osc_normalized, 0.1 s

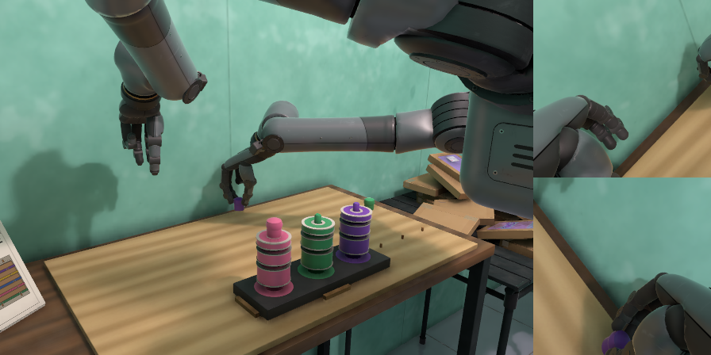R 737 -65 66, 1 -1 -100, 97 25 0, 19, tips 17 30 123, 25 64 124, 6 65 125, -13 40 61. L 695 175 210, 0 0 -100, -96 26 0, 60, tips 17 -9 123, 27 -85 124, 6 -85 125, -13 -40 66. Camera -78 562 447, 72 -63 -31, -66 -75 0

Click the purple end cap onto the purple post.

[-0.137, -0.009, 0.087, 0.000, -0.001, 0.093, 0.92, 0.000, 0.000, 0.000, 0.000, 0.000, 0.000, 0.000, 0.000, 0.000, 0.000, 0.001, -0.006, 0.000, -0.001, 0.000, 0.000, 0.000, 0.000, -0.25, 0.000, 0.000, 0.000, 0.000, 0.000, 0.000, 0.000, 0.000, 0.000, 0.000, 0.000, 0.000]
